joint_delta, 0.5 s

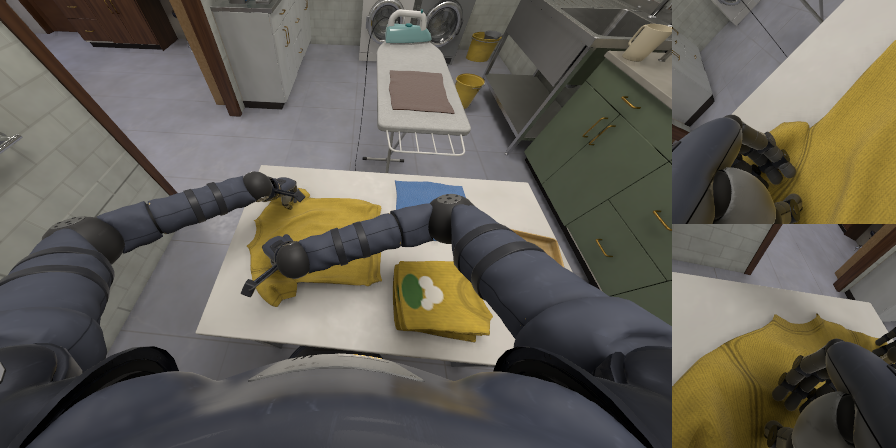R joints 62 2 -105 100 23 -68 75, 373 161 23, 0 0 -100, 77 64 1, 18, tips 15 32 124, 21 65 125, 4 64 125, -13 65 121, -28 67 110. L joints 58 40 -82 92 36 -50 51, 592 152 25, 1 0 -100, -96 26 -1, 16, tips 15 -34 123, 21 -64 125, 4 -67 125, -13 -65 122, -28 -67 109. Torso joints 733. Base. Head 0 57. Camera 120 0 631, 54 0 -84, 0 -100 0

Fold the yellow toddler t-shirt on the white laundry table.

R489499494484482514503502t500497500i500498500m500501500r500499500l500499500 L497495486487489516511501t500505502i500500502m500502501r500500500l500500500 T501 B500500500 E499500
